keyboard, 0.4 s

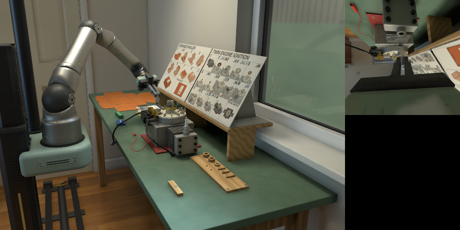R -81 351 1531, 51 51 -69, 81 0 59, 9. Base. Camera 539, 0 29 96, 100 0 0

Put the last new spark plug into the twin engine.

> a1 f17 w5 x9
